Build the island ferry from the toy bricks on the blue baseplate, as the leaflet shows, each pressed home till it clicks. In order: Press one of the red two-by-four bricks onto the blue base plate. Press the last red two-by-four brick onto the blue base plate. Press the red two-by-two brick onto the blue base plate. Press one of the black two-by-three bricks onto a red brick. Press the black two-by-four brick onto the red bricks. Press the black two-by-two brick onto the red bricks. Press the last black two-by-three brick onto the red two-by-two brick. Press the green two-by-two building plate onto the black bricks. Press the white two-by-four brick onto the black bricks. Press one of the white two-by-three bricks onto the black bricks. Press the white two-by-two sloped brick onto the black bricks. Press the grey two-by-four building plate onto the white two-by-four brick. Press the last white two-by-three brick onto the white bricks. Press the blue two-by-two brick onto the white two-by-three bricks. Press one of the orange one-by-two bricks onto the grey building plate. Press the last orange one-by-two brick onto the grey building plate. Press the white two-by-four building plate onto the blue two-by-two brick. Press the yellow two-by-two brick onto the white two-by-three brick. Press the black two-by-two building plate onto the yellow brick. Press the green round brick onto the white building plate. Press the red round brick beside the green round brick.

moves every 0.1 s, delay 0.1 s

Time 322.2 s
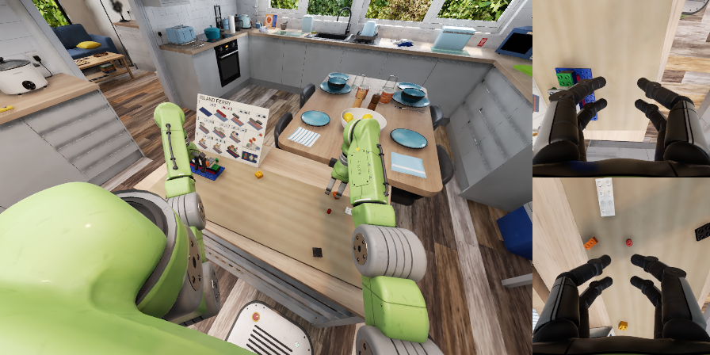C548 R569637354499600500459500409027t518479647i518521646m482521647r482478646e560590278 L428636372500600500458500409043t518530646i518471646m482470646r482530647e451598303

R509499504501466500500e504496506
R508500504501466500500e504499507 Le500499501
R508499504501465500500e504499507
R508499504500465500500
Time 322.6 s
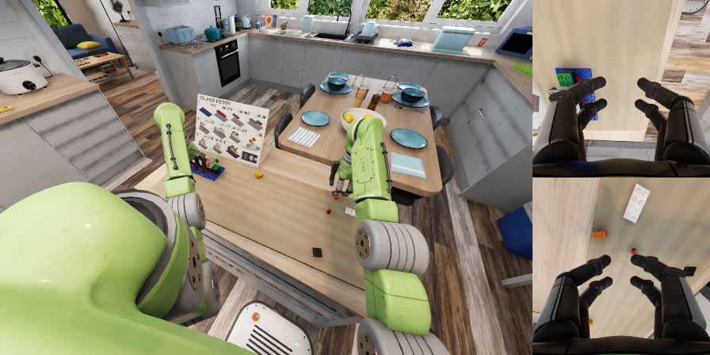C548 R572637356499600500506500400027t518479647i518521646m482521647r482478646e561589281 L428636372500600500458500409043t518530646i518471646m482470646r482530647e451598302

R509499504500466500500
R509499503501466500500
R509499503501466500500
R508500504501466500500
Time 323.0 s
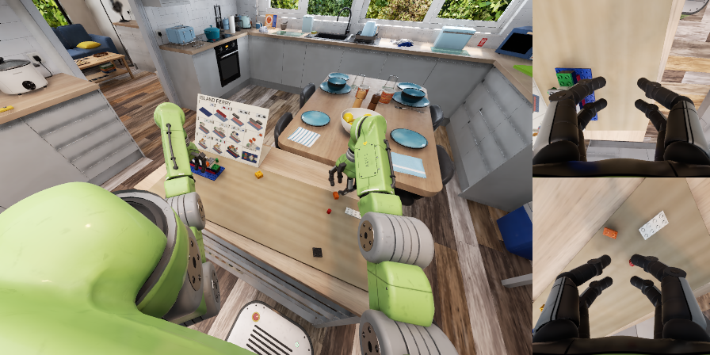C548 R575637358499600499548500412027t518479647i518521646m482521647r482478646e563586282 L428636372500600500458500409043t518530646i518471646m482470646r482530647e451598302

R508503504501466500500
R508507504501466500500
R508511504501466500500
R508519503500467500500
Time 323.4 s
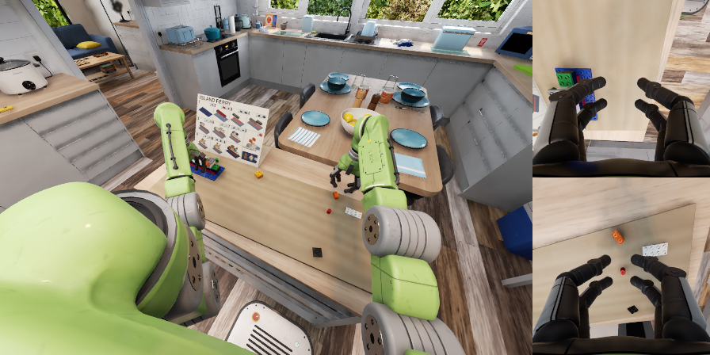C548 R578638360500600500583500445027t518479647i518521646m482521647r482478646e564582284 L428636372500600500458500409043t518530646i518471646m482470646r482530647e451598302

R508523503501469500500
R507526502501473500500
R506526502501478500500
R504523501501483500500
